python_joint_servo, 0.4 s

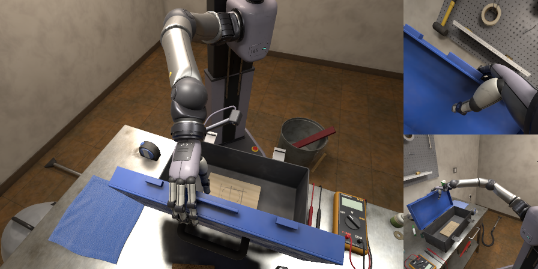R joints 132 47 28 53 -77 -27 51, 683 -476 296, 49 2 -87, 69 -61 38, 68, tips 12 -1 104, 17 81 105, 3 80 105, -10 80 102. Torso joints 775. Camera 858 -530 693, -62 22 -75, 37 93 -3
arm.servo_j([2.296, 0.812, 0.485, 0.924, -1.351, -0.464, 0.890])
arm.gripper.move(0.068)
arm.move_thumb(0.012, -0.001, 0.104)
arm.move_index(0.017, 0.081, 0.105)
arm.move_middle(0.003, 0.080, 0.105)
arm.move_ring(-0.010, 0.080, 0.102)
torso.move(0.775)

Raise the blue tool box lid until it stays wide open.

arm.servo_j([2.254, 0.798, 0.523, 0.858, -1.311, -0.468, 0.829])
arm.gripper.move(0.066)
arm.move_thumb(0.012, 0.000, 0.104)
arm.move_index(0.018, 0.077, 0.106)
arm.move_middle(0.003, 0.079, 0.105)
